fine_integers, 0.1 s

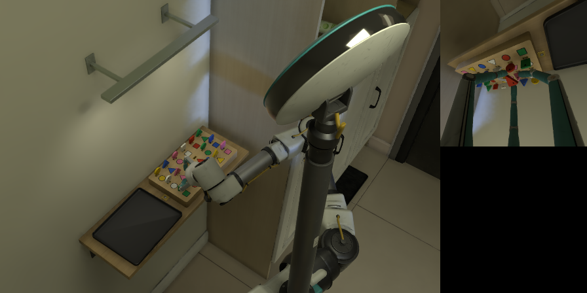R 609 -112 103, 60 -18 -78, 58 77 27, 32, tips 0 -23 200, 16 10 199, -21 13 200. Base. Camera -318 538 1514, 51 -43 -74, -62 -78 3
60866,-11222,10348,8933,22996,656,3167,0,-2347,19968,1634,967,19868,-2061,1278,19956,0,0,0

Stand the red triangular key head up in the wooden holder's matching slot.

65423,-15405,11715,14329,19861,4379,1720,0,-2091,19891,1624,961,19873,-1788,960,19863,-4,11,-1
